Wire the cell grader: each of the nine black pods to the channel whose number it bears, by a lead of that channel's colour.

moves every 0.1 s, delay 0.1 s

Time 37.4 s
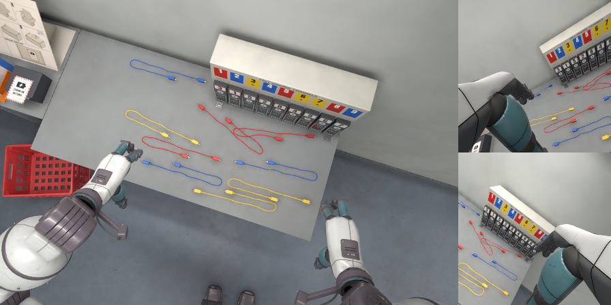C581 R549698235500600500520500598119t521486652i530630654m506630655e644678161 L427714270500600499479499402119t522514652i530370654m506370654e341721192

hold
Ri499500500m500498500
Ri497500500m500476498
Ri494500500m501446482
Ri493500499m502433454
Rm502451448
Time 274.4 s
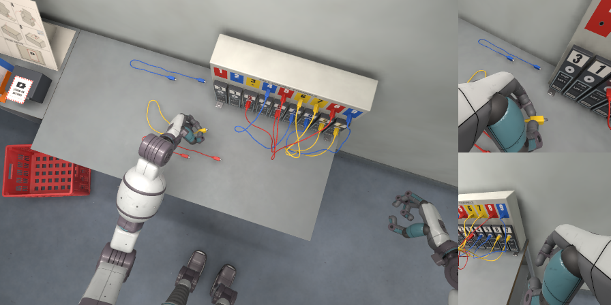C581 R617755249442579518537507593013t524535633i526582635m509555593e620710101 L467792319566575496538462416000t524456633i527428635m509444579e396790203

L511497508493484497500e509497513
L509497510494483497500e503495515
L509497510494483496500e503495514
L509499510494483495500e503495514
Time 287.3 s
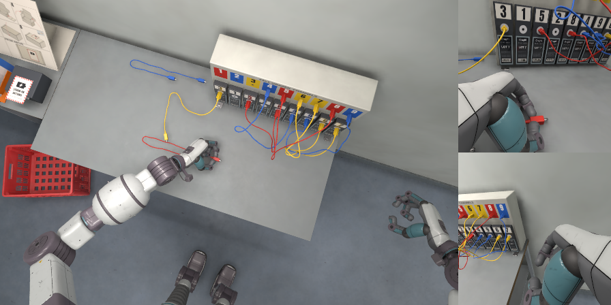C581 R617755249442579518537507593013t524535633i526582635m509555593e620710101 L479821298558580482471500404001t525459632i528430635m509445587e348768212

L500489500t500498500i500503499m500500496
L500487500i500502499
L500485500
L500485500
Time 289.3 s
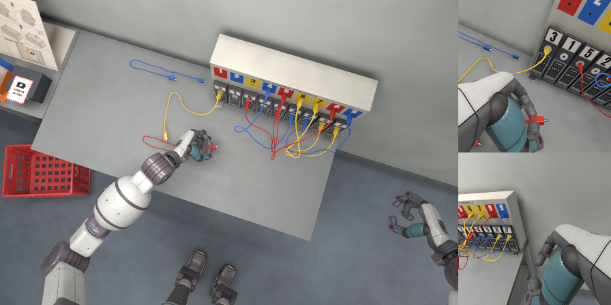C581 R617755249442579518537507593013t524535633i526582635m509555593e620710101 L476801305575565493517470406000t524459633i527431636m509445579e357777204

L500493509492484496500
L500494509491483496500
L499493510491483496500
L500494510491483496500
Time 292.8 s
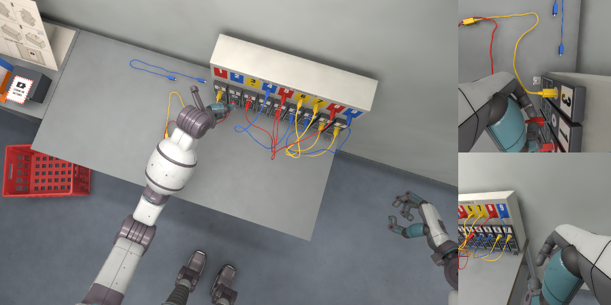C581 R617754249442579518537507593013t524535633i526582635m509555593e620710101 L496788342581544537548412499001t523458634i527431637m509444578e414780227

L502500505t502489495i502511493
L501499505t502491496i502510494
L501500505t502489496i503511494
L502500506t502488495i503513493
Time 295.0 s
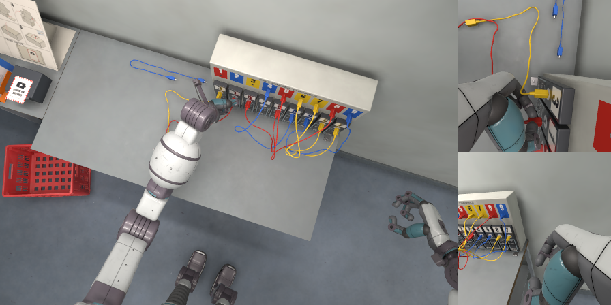C581 R617755249442579518537507593013t524535633i526582635m509555593e620710101 L497789345579547539549413503000t521458633i527431637m509444579e416777231

L502500504
L503500505
L503501507
L503500508
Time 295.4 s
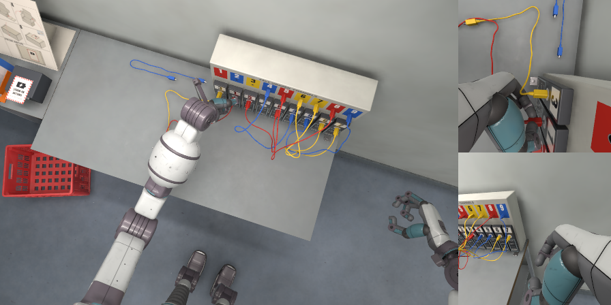C581 R617754248442579518537507593013t524535633i526582635m509555593e620710101 L497788346580547539549413504000t521458633i527431637m509444579e415777232

L504500509
L504501508
L504501507
hold
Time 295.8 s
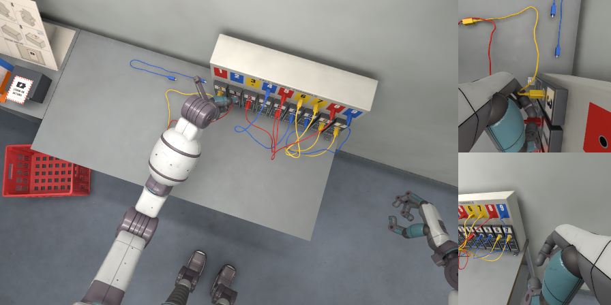C581 R617754249442579518537507593013t524535633i526582635m509555593e620710101 L498788348580546539549413504000t520457633i527431637m509444579e416776234

hold
hold
L502500503t508471483i507529478
L501500501500500500500t507479488i505520485m500501503
Lt505495496i501502494m500502509
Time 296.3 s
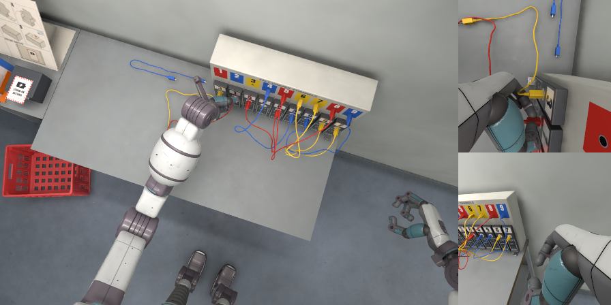C581 R617754248442579518537507593013t524535633i526582635m509555593e620710101 L498788348579546539549413504000t520457633i527431637m509444579e416776234

L501500501t504506500i499489498m500501508
L500500501t504509501i499487499m500501510
L498500499t503510502i499487500m500500503
L493498495t501505501i499492500m500500505
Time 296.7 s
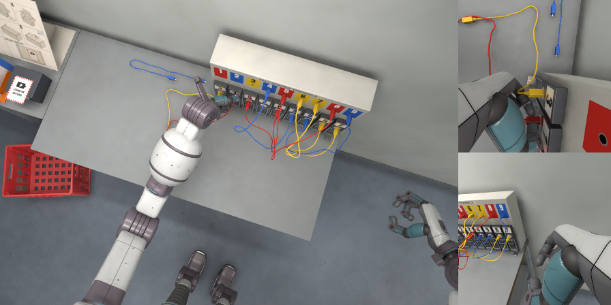C581 R618755249442579518537507593013t524535633i526582635m509555593e620710101 L498788348579546540549413504007t524461633i526422635m509446588e416776233

L486496491t500501500
L478494486i499501501
L470492482501502502500t499499500i500503501
L461492482503506506500e462504492
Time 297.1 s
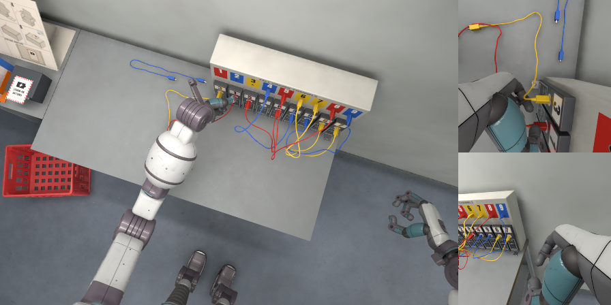C581 R617755249442579518537507593013t524535633i526582635m509555593e620710101 L493787344579546539549413504015t524466633i525415635m509446593e412778231

L455493485505510509500i500502500e453499496
L454496490506512511500e451496497
L456497496508514511500e452493498
L460499501509514510500e455491499
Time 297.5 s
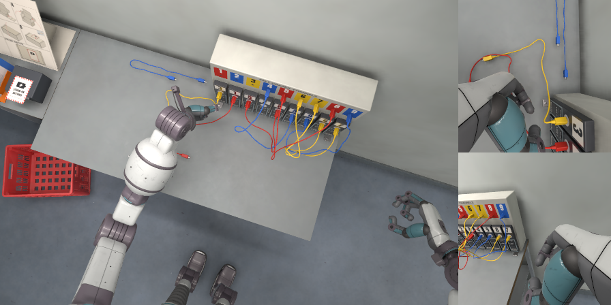C581 R617755249442579518537507593013t524535633i526582635m509555593e620710101 L475785337578553534559419492013t524465634i526418636m509446593e394778227

L464501505509514509500
L467502508510514509500
L469503511510514508500
L471504513510515507500
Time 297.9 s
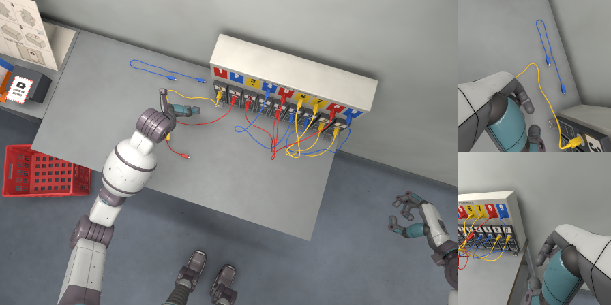C581 R617755249442579518537507593013t524535633i526582635m509555593e620710101 L459785339576560526565431469013t524465634i526418636m509446593e376774227

L472504514511515507500
L474505516511515507500e469485498
L476506518511514506500e472485500
L478506519511514505500
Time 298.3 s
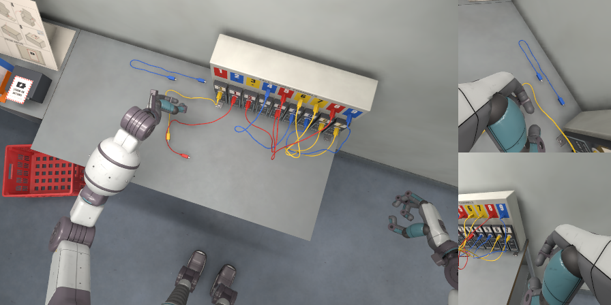C581 R617755249442579518537507593013t524535633i526582635m509555593e620710101 L447788344574565518562445445013t524465634i526418636m509446593e363769226

L478509519510515506500
L480507522510515506500
L481507523511515506500
L482510524511515506500
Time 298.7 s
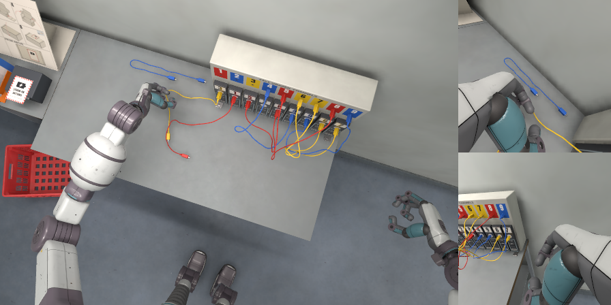C581 R617754249442579518537507593013t524535633i526582635m509555593e620710101 L438791352571569512552460425013t524465634i526418636m509446593e354762228

L482511526510515506500
L483512528510514506500
L484515529511514506500
L485518531511514506500
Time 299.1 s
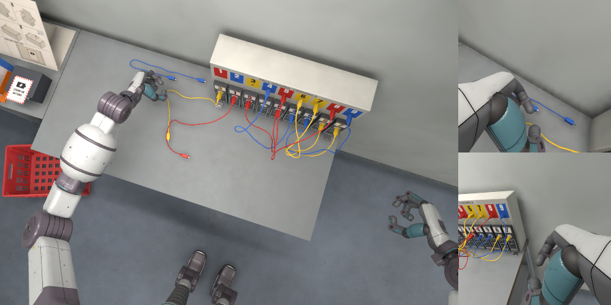C581 R617755249442579518537507593013t524535633i526582635m509555593e620710101 L430795363567574507536477410013t524465634i526418636m509446593e351757232

L487521533511514506500
L490525531510512505500
L493528527509509504500
L497528518506506503500
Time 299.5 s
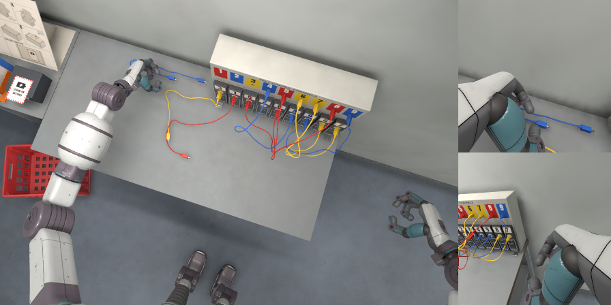C581 R617755249442579518537507593013t524535633i526582635m509555593e620710101 L424804376561579506518494402013t524465634i526418636m509446593e354753239

L501523510
L502514504502500500500
L501505501
hold
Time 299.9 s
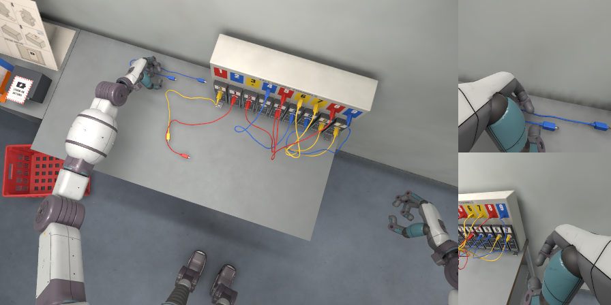C581 R617755249442579517537507593013t524535633i526582635m509555593e620710101 L423814382560580507512500401013t524465634i526418636m509446593e361754243

hold
L507503501
L514506502
L519509502
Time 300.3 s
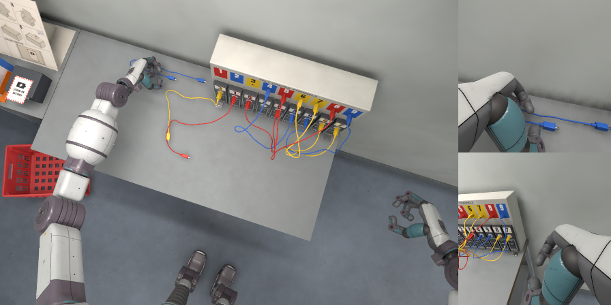C581 R617755249442579518537507593013t524535633i526582635m509555593e620710101 L424814382560580508512500401013t524465634i526418636m509446593e362755243

L518511502
L514513502
L509513501
L504511501500499500500
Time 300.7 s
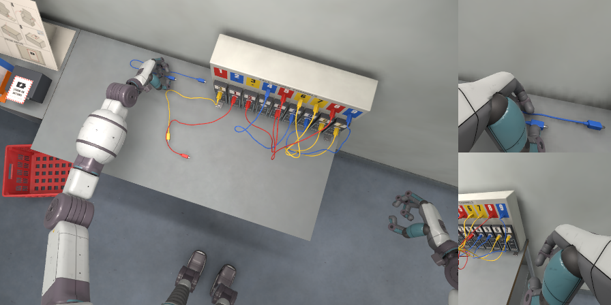C581 R617755249442579518537507593013t524535633i526582635m509555593e620710101 L431818383560580508512500401013t524465634i526418636m509446593e368757245

L502508500
L501505500
hold
hold
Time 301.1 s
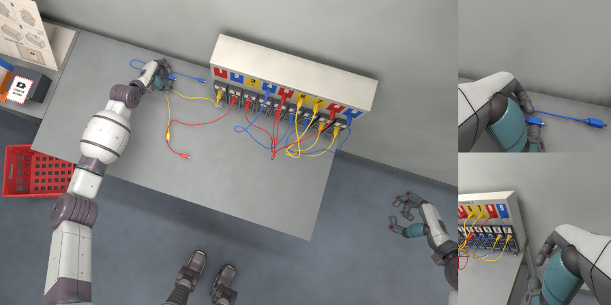C581 R617754249442579518537507593013t524535633i526582635m509555593e620710101 L432821383560580509513501401013t524465634i526418635m509446593e370757245

hold
Li500501500
Lt500497500i500505501
hold
Lt500496500i500499500
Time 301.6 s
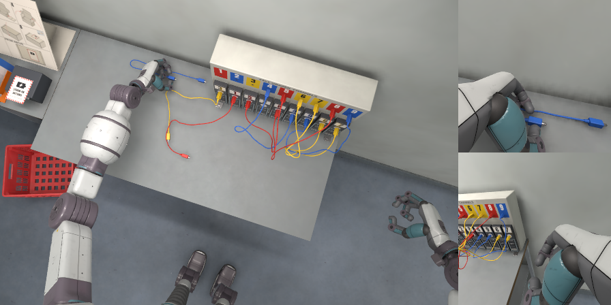C581 R617755248442579518537507593013t524535633i526582635m509555593e620710101 L432821383560580509513501401012t524465634i526419635m509446593e370758245

Li500499499
Lt500498500
hold
Lt500498500i500500501
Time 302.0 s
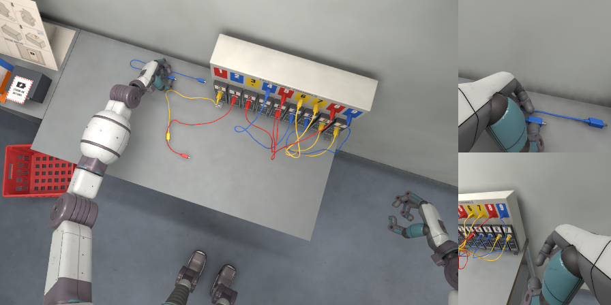C581 R617755248442579518537507593013t524535633i526582635m509555593e620710101 L432821383560580509513501401008t524461633i526418635m509446593e370758245

Lt500497500
hold
hold
Lt500498500
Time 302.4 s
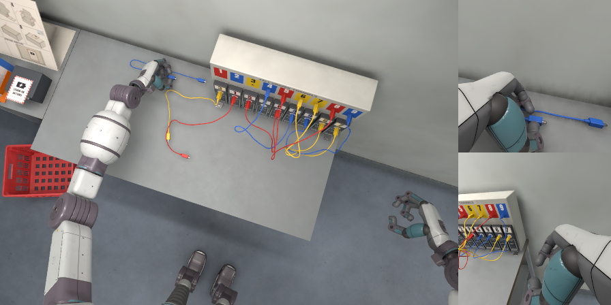C581 R617755249442579518537507593013t524535633i526582635m509555593e620710101 L432821383560580509513501401006t525458633i526419635m509446593e370758245

hold
Lt500498500
Lt500498500
Lt499498500
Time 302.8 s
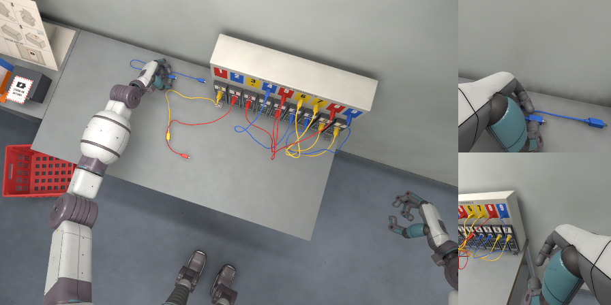C581 R617755249442579518537507593013t524535633i526582635m509555593e620710101 L432821383560580509513501401004t525457634i526419635m509446593e370758245

Lt499498500
hold
Lt500498500
Lt500498500
Li500499500
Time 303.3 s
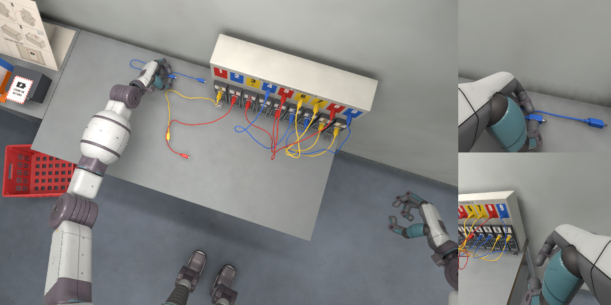C581 R617755249442579518537507593013t524535633i526582635m509555593e620710101 L432821383560580509513501401002t524454634i526419635m509446593e370758245

Lt500498499
Lt500498500
Lt499498500
hold
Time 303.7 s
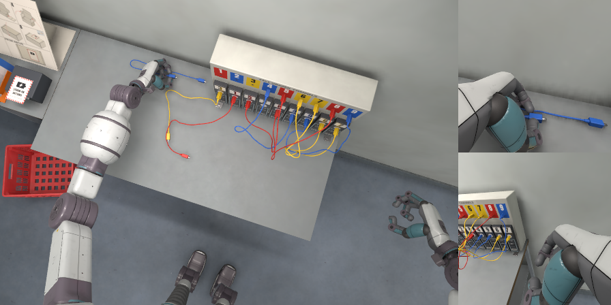C581 R617755249442579518537507593013t524535633i526582635m509555593e620710101 L432821383560580509513501401000t525452633i526418634m509446593e370758245

Lt499498500
hold
hold
Lt500502500
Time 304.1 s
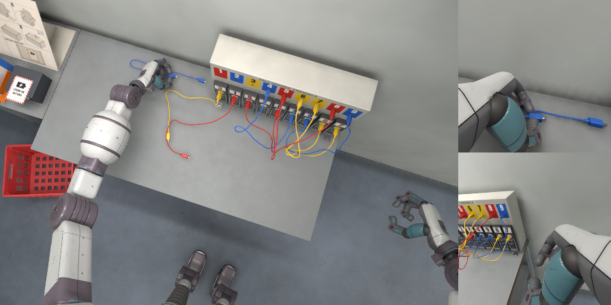C581 R617754249442579518537507593013t524535633i526582635m509555593e620710101 L432821383560580509513501401000t524451633i526418634m509446593e370758245

Lt500500499i500501500m500500499
Lt500498498i500503500m500501496
Lt500496497i500504499
Lm500500496
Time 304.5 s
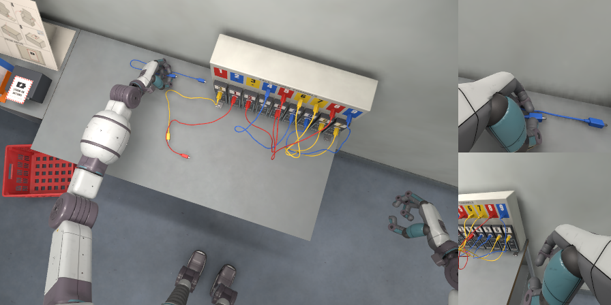C581 R617755249442579518537507593013t524535633i526582635m509555593e620710101 L432821383560580509513501401000t524451632i526419634m509446591e370758245

Lm500500496
Lt500498499m500500496
Lm500500496
Lm500500496
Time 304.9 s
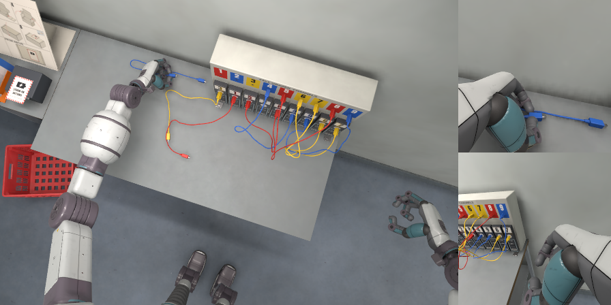C581 R617755249442579518537507593013t524535633i526582635m509555593e620710101 L432821383560580509513501401000t524450631i526419634m509446586e370758245

Lm500500496
L501502498m500500496
L501498498m500499497
L500494499m500499498
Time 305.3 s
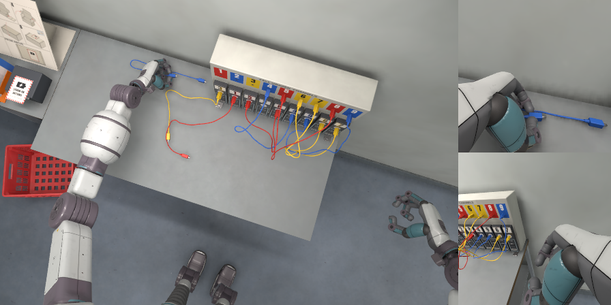C581 R617755249442579518537507593013t524535633i526582635m509555593e620710101 L432821383560580509513501401000t524450631i526419634m509446581e370758245

L500489500t500499500m500498498
L500486500t500500501i500501500m500499499
L500486500t500501501i500500501m500500502e492494502
L500486500m500501503
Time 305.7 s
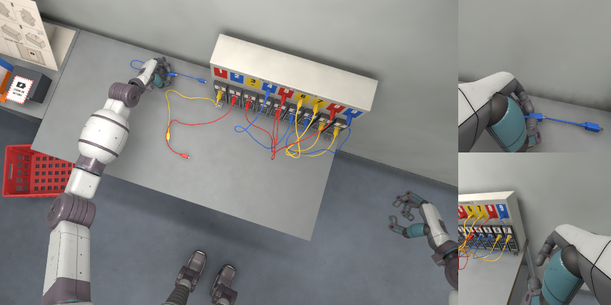C581 R617754249442579518537507593013t524535633i526582635m509555593e620710101 L433817383560580508513500401000t524451632i526420634m509444579e368757245

L499489500t500499499m500501504
hold
Li500501499
Lt500499500m500500501
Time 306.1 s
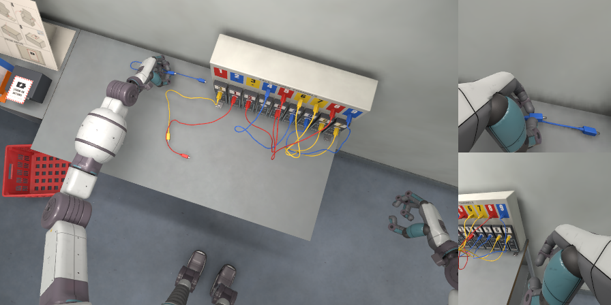C581 R617754249442579518537507593013t524535633i526582635m509555593e620710101 L432813383560580508513500401000t524451632i526419635m509445583e366755245

L499500500i500502499
L491497498499499500500t501496499i501504499
L482493496498497500500t501494497i501506498m500500498
L474486493496494498500m500499497
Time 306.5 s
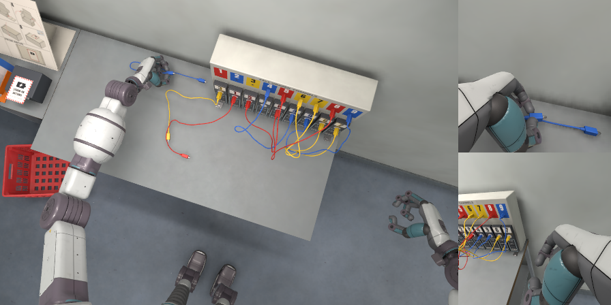C581 R618755249442579518537507593013t524535633i526582635m509555593e620710101 L430812382560580508514499401000t524450632i526420634m509445584e365755244

L473481489494491497500m500500497
L479474485492487496500t501494497i501506498m500499497
L489470482491485495500
L500470481491485495500t501492496i501507497
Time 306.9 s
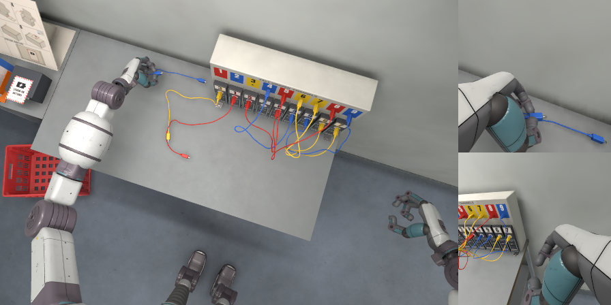C581 R617754249442579518537507593013t524535633i526582635m509555593e620710101 L420803377562578510529489405000t524450632i526421634m509444580e355754239

L508472481491485494500t501491495i501509496
L514475482491484494500t502489494i502510495
L518479482491484494500t502488493i502512495
L521481484491484494500t502486492i502513494
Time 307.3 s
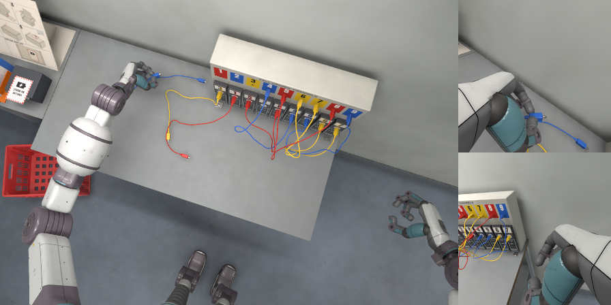C581 R617755249442579518537507593013t524535633i526582635m509555593e620710101 L424791370566574516549475416000t524449632i526421634m509444579e351755234

L522483484491485494500
L524485485490485494500i502514494
L525487485490485494500
L526488485490485494500e523508506
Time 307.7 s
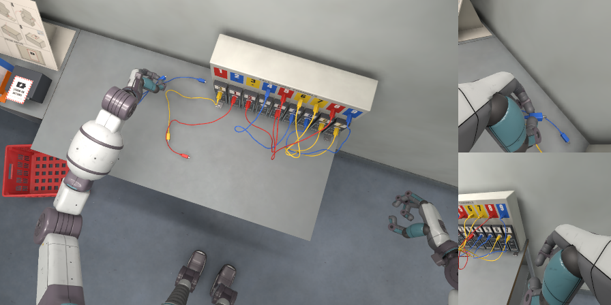C581 R617755249442579518537507593013t524535633i526582635m509555593e620710101 L433784363568570522563459434000t524449632i526421634m509444579e357760234

L527488485490485494500e524508507
L528489485490485493500e527508507
L530493484489486492500
L532491485489487492500
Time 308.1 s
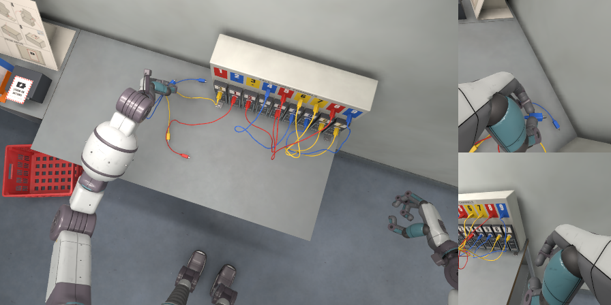C581 R617755249442579517537507593013t524535633i526582635m509555593e620710101 L443779357569567528571445456000t524449632i526421634m509444579e367764236

L533494484488487492500
L535494484488488491500
L537495483489489490500
L541496482489489489500e537510501
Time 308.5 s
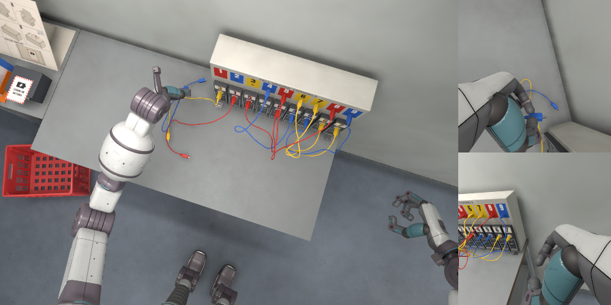C581 R617755249442579517537507593013t524535633i526582635m509555593e620710101 L457775351572562531569431479000t524449632i526421634m509444579e381768238

L544498481489490488500e538510498
L547500480491491488500t502488493i502512494e539512493
L549502479493492488500t502491495i502509496m500500499e540513489
L550506478494494491500t501495497i501505498e537513487
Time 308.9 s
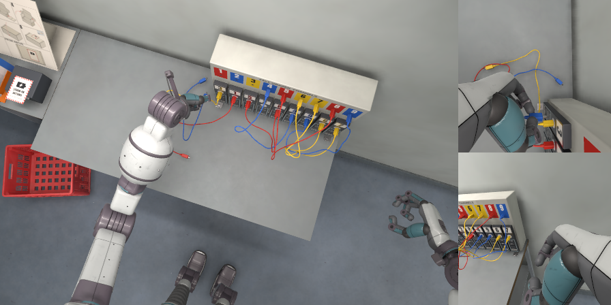C581 R617754249442579518537507593013t524535633i526582635m509555593e620710101 L476774343577554534557418499000t524449632i526421634m509444579e397773236

L550508479496496494500e534510488
L550510480e531508489
L550513481500500499500e526505492
L550515484e513500500
